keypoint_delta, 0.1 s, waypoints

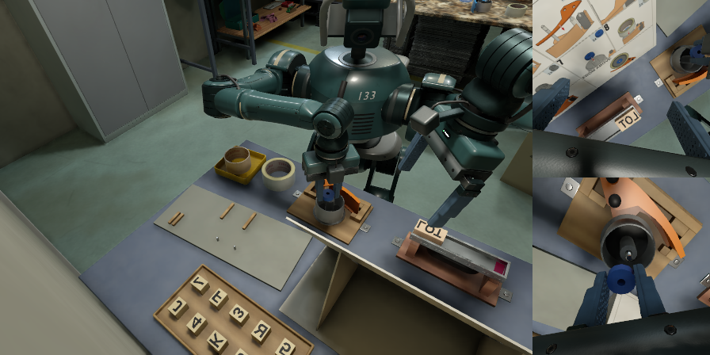R 102 558 505, 1 100 0, 99 -1 16, 28. L 215 385 346, -26 96 -1, -6 0 100, 110. Base. Camera 1513, -5 70 71, 100 7 0

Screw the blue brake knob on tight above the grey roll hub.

R505501508508499502491499498 L502501500498499501496498501 B501500500
